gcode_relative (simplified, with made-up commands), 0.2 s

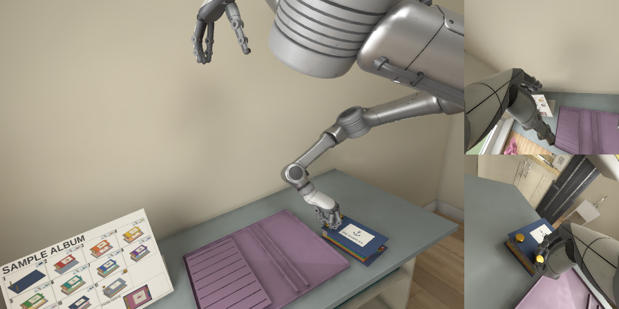R 493 -114 61, -4 0 -100, -98 19 4, 13, tips 16 36 134, 26 65 135, 7 65 134, -11 43 66. L 691 74 706, 0 0 -100, -100 0 0, 104, tips 9 10 133, 25 -112 135, 6 -113 135, -11 -113 131. Base. Camera 379 609 690, 51 -77 -38, -86 -48 -18

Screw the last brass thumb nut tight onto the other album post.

T1 G91 G1 X-0.2 Y-0.3 Z-0.2 A0.0 B-0.1 C-8.7 S0.0
T1 M100 (ring) 0.0 0.5 -2.0
T2 G91 G1 X-0.4 Y0.1 Z0.2
